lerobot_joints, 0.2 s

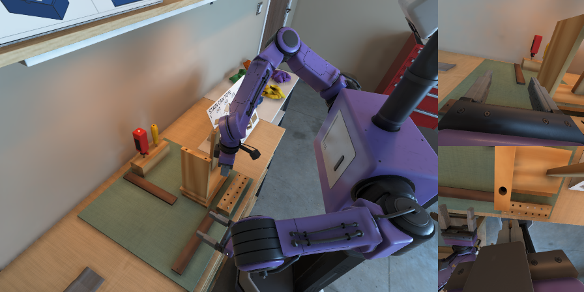R joints 121 9 56 100 -41 -71 94, 438 5 234, 0 -1 -100, -2 -100 1, 6. L joints 91 19 13 115 -82 126 111, 466 166 128, 95 -32 0, -32 -95 0, 72. Torso joints 846. Base. Camera 425 537 874, 6 -71 -70, -98 -17 9
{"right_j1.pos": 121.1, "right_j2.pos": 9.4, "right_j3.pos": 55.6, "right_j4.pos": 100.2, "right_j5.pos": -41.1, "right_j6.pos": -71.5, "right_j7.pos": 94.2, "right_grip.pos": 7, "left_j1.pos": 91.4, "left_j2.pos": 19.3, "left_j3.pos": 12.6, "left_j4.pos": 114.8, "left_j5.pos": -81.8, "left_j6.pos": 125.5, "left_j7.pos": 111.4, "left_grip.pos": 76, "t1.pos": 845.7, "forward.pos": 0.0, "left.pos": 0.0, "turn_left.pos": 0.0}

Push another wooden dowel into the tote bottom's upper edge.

{"right_j1.pos": 124.0, "right_j2.pos": 10.1, "right_j3.pos": 58.8, "right_j4.pos": 93.4, "right_j5.pos": -32.4, "right_j6.pos": -81.0, "right_j7.pos": 91.0, "right_grip.pos": 1, "left_j1.pos": 91.5, "left_j2.pos": 19.3, "left_j3.pos": 12.6, "left_j4.pos": 114.8, "left_j5.pos": -81.7, "left_j6.pos": 125.5, "left_j7.pos": 111.5, "left_grip.pos": 76, "t1.pos": 845.0, "forward.pos": 0.0, "left.pos": 0.0, "turn_left.pos": 0.0}
